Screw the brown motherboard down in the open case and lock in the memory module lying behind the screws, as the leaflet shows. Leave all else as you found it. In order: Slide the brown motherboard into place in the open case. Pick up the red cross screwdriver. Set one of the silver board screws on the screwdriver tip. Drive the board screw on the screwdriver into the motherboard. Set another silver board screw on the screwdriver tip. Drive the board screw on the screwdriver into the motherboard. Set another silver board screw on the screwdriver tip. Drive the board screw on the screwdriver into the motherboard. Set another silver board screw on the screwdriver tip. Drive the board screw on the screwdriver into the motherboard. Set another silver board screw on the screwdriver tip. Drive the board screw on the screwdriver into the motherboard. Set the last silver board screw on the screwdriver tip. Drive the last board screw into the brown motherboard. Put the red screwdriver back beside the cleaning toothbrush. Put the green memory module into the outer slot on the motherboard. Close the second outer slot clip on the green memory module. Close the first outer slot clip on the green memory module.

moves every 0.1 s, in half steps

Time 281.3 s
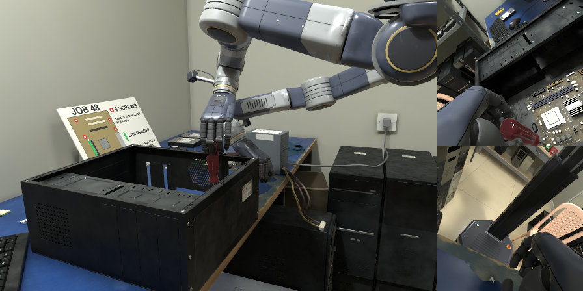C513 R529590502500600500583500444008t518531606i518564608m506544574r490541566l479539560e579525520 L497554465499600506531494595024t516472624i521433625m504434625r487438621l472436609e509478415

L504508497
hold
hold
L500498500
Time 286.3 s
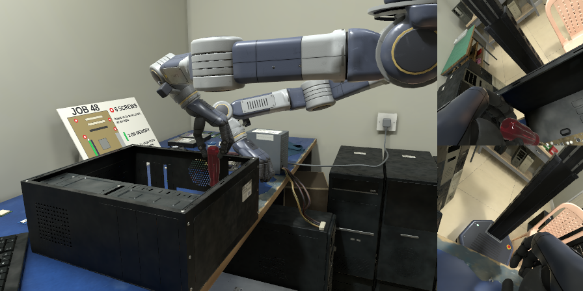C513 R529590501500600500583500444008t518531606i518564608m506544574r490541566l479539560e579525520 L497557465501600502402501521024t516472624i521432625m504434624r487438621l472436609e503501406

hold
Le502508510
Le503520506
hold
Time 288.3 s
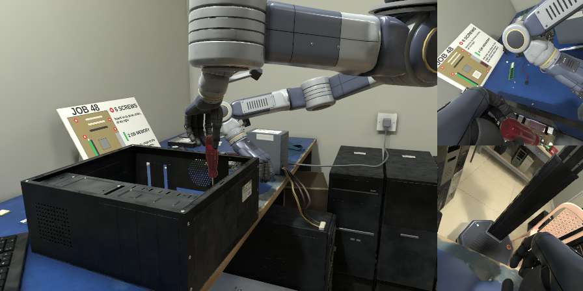C513 R529590501500600500583500444008t518531606i518564608m506544574r490541566l479539560e578525520 L497549464505600505542502409024t516472624i521432625m504434624r487438621l472436609e507490360

L506498501500426496500
L504498500500418496500e485482560
L502498501497412496500
L502498501497402496500e483492602
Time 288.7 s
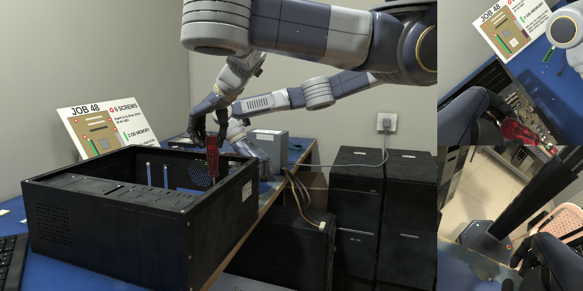C513 R529590501500600500583500444008t518531606i518564608m506544574r490541566l479539560e578525520 L497549464504600507590499455024t516472624i521432625m504434624r487438621l472436609e503486372

L504498502497394494500
L504498502497390494500e495508617
L506500501496390495500e505504615
L507502499494390495500e519472607
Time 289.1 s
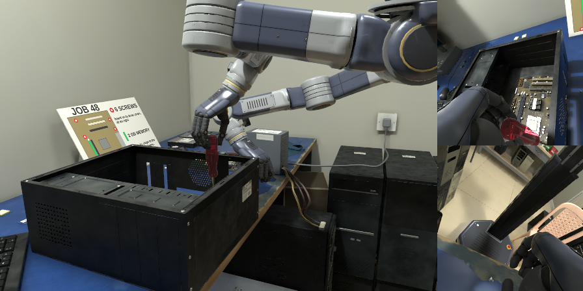C513 R529590501500600500583500444008t518531606i518564608m506544574r490541566l479539560e578525519 L497549465501600509594496535024t516472624i521432625m504434624r487438621l472436609e502486396

L505504498495390493500e530452599
L504508502497390494500e535454588
L504514502498400495500e530476572
L504514502499442497500e518494543
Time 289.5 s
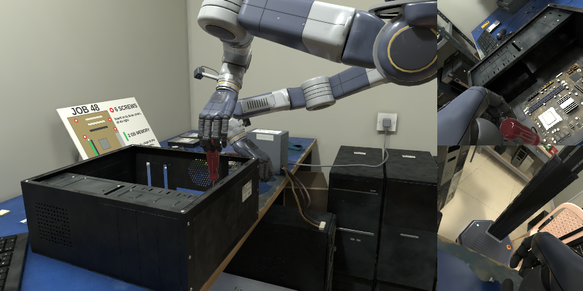C513 R530590502500600500583500444008t518531606i518564608m506544574r490541566l479539560e579525520 L497552465499600506538494592024t516472624i521432625m504434624r487438621l472436609e509477414

L503514499499482497500e509498518
L502510496
L503506499
hold
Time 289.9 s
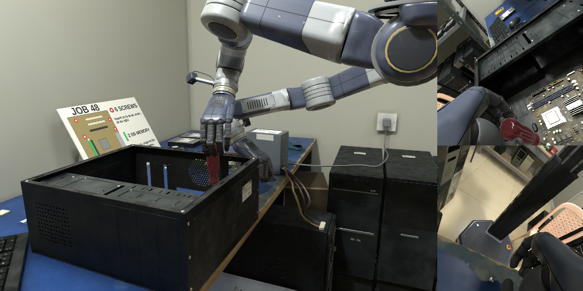C513 R530590501500600500583500444008t518531606i518564608m506544574r490541566l479539560e579525520 L497555465500600506531494595024t516472624i521432625m504434624r487438621l472436609e510477416

L503500499
hold
hold
L503500499t502470488
L503502499
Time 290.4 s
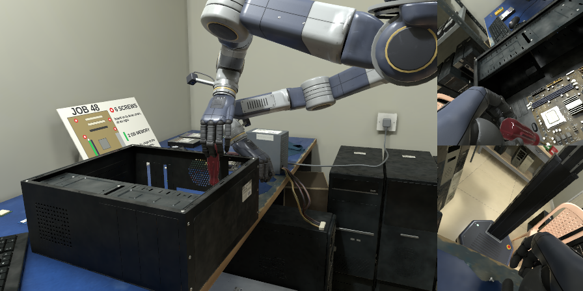C513 R530590501500600500583500444008t518531606i518564608m506544574r490541566l479539560e579525520 L498555466500600506531494595024t516472624i521432625m504434624r487438621l472436609e510477416

L503502499
L501502498
L501504498
L504504497
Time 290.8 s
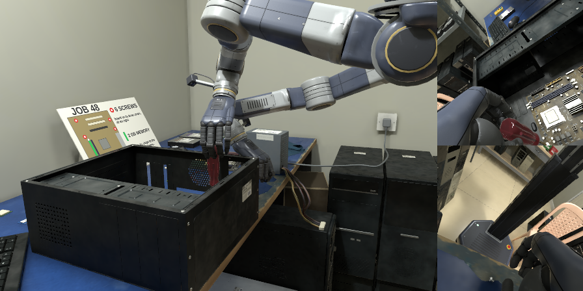C513 R530590501500600500583500444008t518531606i518564608m506544574r490541566l479539560e579525520 L497556466500600506531494595024t516472624i521433625m504434625r487438621l472436609e510478417

hold
hold
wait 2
L501500498
L501502498
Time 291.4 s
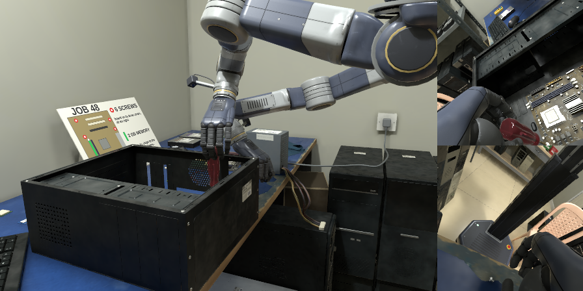C513 R530590501500600500583500444008t518531606i518564608m506544574r490541566l479539560e579525520 L498557465500600506531494595024t516472624i521433625m504434625r487438621l472436609e510478417

hold
L503500499
hold
hold
L503500499501536503500
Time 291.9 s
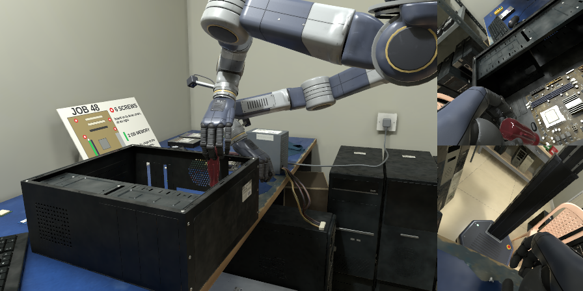C513 R530590501500600500583500444008t518531606i518564608m506544574r490541566l479539560e579525520 L498557466500600506531494595024t516472624i521433625m504434624r487438621l472436609e510478417

L503502499502572505500e498472474
L504500497503586504500
L503500495503586504500e494470454
L502502496503586504500e488486442
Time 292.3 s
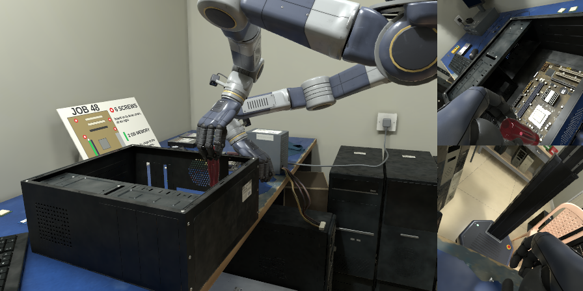C513 R530590501500600500583500444008t518531606i518564608m506544574r490541566l479539560e579525520 L498557465501600507579495561024t516472624i521433625m504434624r487438621l472436609e509472409

L502502496502586505500
L502500496502584505500
L504502497503584504500e484516417
L503502499503586504500e482534405
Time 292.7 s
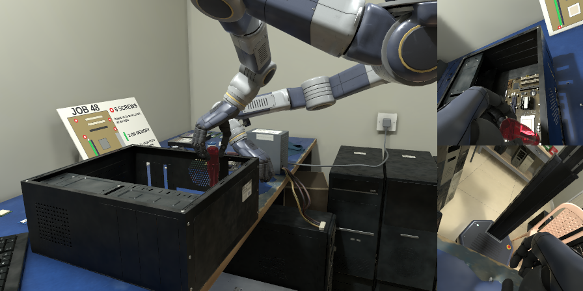C513 R530590501500600500583500444008t518531606i518564608m506544574r490541566l479539560e578525520 L498557465503600507600497499024t516472624i521433625m504434624r487438621l472436609e506471392

L501500498503586504500e489536400
L499502497503584504500t504470488e495546401
L499502497503582504500
L501502498503578504500e507532429
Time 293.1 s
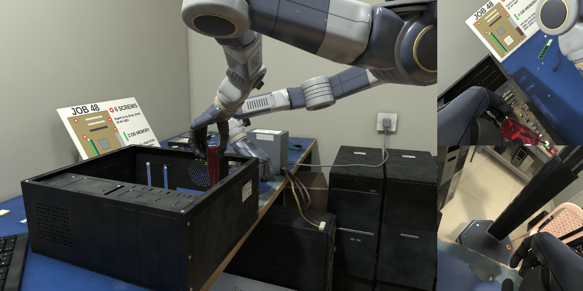C513 R529590501500600500583500444008t518531606i518564608m506544574r490541566l479539560e578525520 L498557465504600506579500438024t516472624i521433625m504434624r487438621l472436609e505478372

L500502500501572503500e506534445
L500500500502566501500
L497500501502560501500
L497500501503556504500e499536484
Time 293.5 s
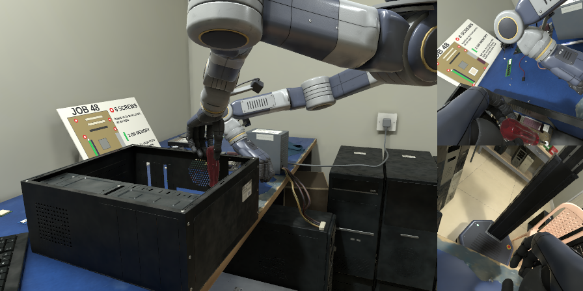C513 R530590501500600500583500444008t518531606i518564608m506544574r490541566l479539560e578525520 L498557465505600505538502407024t516472624i521433625m504434624r487438621l472436609e506484363

L500500500503558504500e497552489
L502500501501562503500
L502500501501566503500
L502500501503574504500e489564535
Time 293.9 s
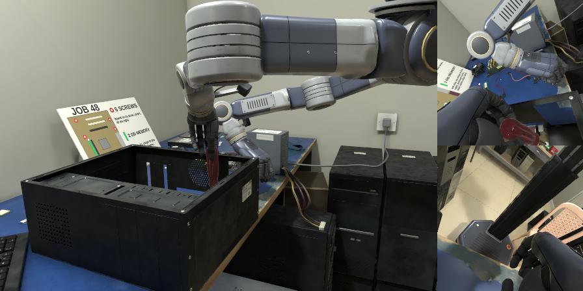C513 R529590501500600500583500444008t518531606i518564608m506544574r490541566l479539560e578525520 L497557465505600504492504400024t516472624i521433625m504434624r487438621l472436609e506498362

L504500502503582504500
L504500502502586505500e484532570
L504500502502586505500
L504500502502586505500e487504590
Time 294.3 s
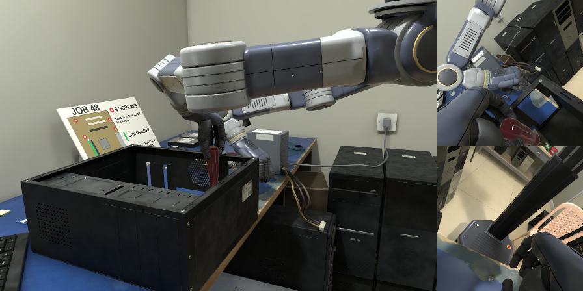C513 R529590501500600500583500444008t518531606i518564608m506544574r490541566l479539560e579525520 L497557465505600503440505420024t516472624i521433625m504434624r487438621l472436609e503505375

L504500502502586505500
L504500502501586507500e497490602
L504500502501586507500
L504500502501586507500i498523491e509480599
